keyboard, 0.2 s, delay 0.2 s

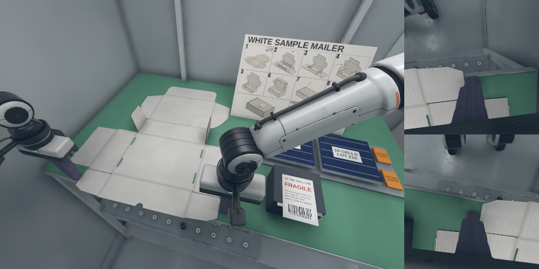R 62 497 181, 0 100 0, -97 0 22, 0. L -387 497 282, 0 100 0, -98 0 22, 0. Base. Head 0 48. Camera 1371, 0 74 67, 100 0 0

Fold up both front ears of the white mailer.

R> a5 w1 L> d6
